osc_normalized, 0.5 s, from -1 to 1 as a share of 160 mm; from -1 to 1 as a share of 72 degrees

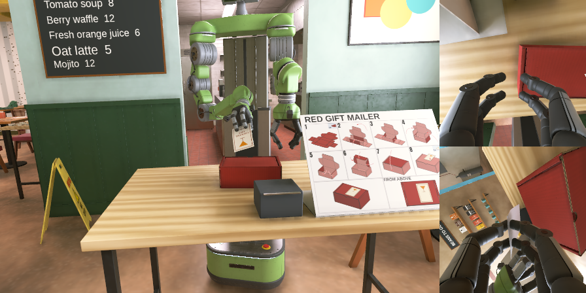R 513 63 196, 88 11 -46, -46 35 -82, 0, tips 18 -9 145, 18 1 144, -18 3 144, -18 -7 145. L 545 225 147, -7 -1 -100, 11 -99 0, 24, tips 18 20 147, 18 -20 147, -18 -20 147, -18 20 147. Base. Camera 1566 222 368, -95 -23 -22, -22 97 -4

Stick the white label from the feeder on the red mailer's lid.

[-0.019, 0.183, -0.199, -0.267, -0.149, 0.111, 1.00, 0.000, 0.001, -0.007, 0.000, 0.007, 0.006, 0.000, 0.000, 0.000, 0.000, 0.001, -0.007, 0.001, 0.002, -0.001, 0.000, 0.000, 0.000, 0.62, 0.000, 0.000, 0.000, 0.000, 0.000, 0.000, 0.000, 0.000, 0.000, 0.000, 0.000, 0.000, 0.000, 0.000, 0.000]
